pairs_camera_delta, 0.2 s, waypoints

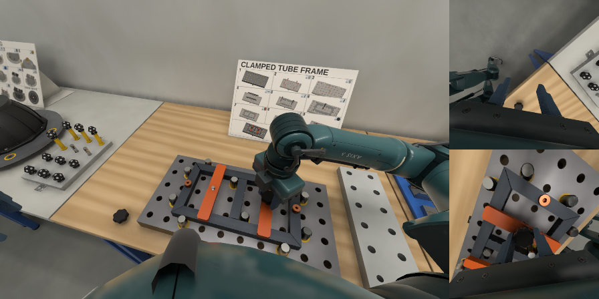R 112 123 450, 0 71 71, 46 63 -63, 38. L -447 146 356, 0 70 71, -31 -68 67, 54. Base. Head -11 45. Camera 1349, 0 -71 -71

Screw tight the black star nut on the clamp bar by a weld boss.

R: position x=+0 y=-1 z=+0 rotation rx=+0.5 ry=+6.0 rz=+6.0 grip=-37 | L: position x=+0 y=+0 z=+0 | head pan=-0.1 tilt=+0.0
